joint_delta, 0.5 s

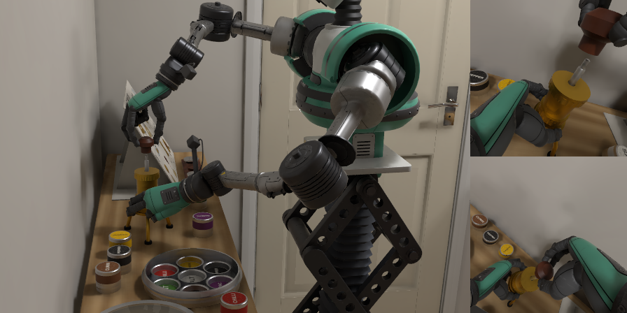R joints 103 27 -101 107 62 -70 77, 482 17 240, 0 0 -100, 99 17 0, 29, tips 15 23 124, 25 68 126, 6 67 125, -10 43 56, -22 42 51. L joints 49 46 -87 110 -10 -41 147, 479 14 74, 28 -76 -58, -92 -38 4, 58, tips 15 -12 124, 24 -83 126, 6 -88 125, -10 -43 56, -22 -41 51. Torso joints 366. Base. Camera 461 1424 633, -13 -95 -30, -99 13 2

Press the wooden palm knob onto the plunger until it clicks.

R497508499508492507503485t504534487i496479493m500486494r500499500l501499501 L500500500499501501500485t503468493i498515498m500517497r500500500l501500500 B500500500
